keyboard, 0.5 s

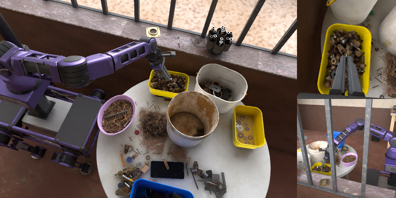R 129 943 644, 45 89 -7, -17 0 -99, 4. Camera 1042, 3 88 48, 100 -3 0

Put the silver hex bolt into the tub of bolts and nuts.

> d5 f23 s1 x4
